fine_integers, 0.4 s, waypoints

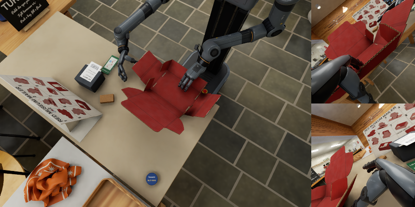R 584 -232 857, 10 95 -29, 99 -7 9, 96, tips 17 -16 121, 29 109 122, 6 109 123, -18 110 119. L 425 47 807, 20 -2 -98, -97 14 -20, 96, tips 17 13 122, 29 -106 124, 6 -107 125, -18 -107 121. Base. Camera 930 245 1821, -26 -24 -93, -61 79 -4
58439,-23209,85713,-14544,-14495,-11813,9600,1682,-1565,12054,2935,10874,12240,560,10944,12327,-1830,11004,11938,42516,4716,80745,-19643,22629,-2172,9600,1711,1259,12199,2904,-10578,12356,560,-10716,12456,-1800,-10708,12115,0,0,0

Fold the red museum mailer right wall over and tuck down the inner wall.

59310,-21559,86581,-14378,-12714,-10826,9600,1683,-2264,11654,3041,11629,11716,560,11745,11927,-1929,11591,11589,42525,4700,80753,-19644,22628,-2177,9600,1721,1255,12204,2878,-10577,12357,560,-10680,12436,-1838,-10636,12125,-4,0,5
